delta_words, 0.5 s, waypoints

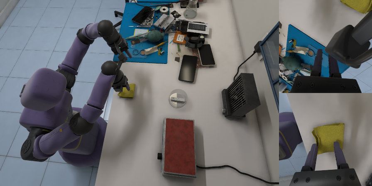R -119 662 360, 13 99 8, 99 -12 -8, 36. L -97 606 502, 37 93 -4, -91 36 -21, 14. Camera 700, -6 89 45, 100 6 0

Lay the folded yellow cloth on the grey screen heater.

R left 2 up 1 near 1 tipaway 0 L right 0
